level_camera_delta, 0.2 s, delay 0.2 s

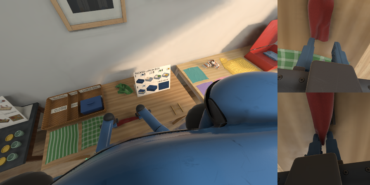R 13 946 284, 0 100 0, -34 0 94, 14. L -219 899 195, 0 100 0, 34 0 -94, 38. Base. Camera 1726, 0 85 52, 100 0 0

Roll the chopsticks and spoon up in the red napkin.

R500500500500500500495 B500500500
